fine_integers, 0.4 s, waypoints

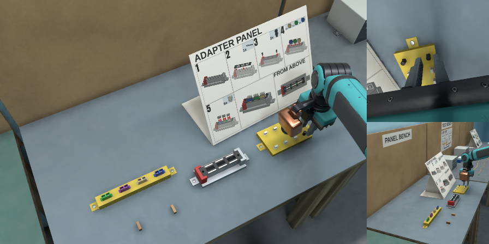R 577 -177 47, 0 1 -100, -99 -13 0, 22. Camera 124 390 965, 54 -20 -82, -34 -94 0
57678,-17695,4681,-23522,20743,61,2173

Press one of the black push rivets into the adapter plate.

57646,-17553,4041,-23515,20741,82,2173
